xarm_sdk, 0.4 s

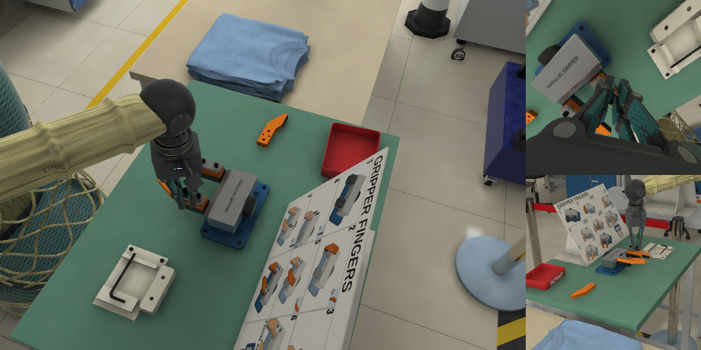R 762 -37 103, 0 -1 -100, -82 -58 1, 8. Camera 1060 -401 787, -21 55 -81, 92 38 2
arm.set_servo_cartesian([762.0, -37.3, 102.7, 179.6, -0.3, -54.8])
arm.set_gripper_position(62)

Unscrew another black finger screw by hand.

arm.set_servo_cartesian([762.1, -34.9, 106.1, 179.7, 0.0, -55.1])
arm.set_gripper_position(3)
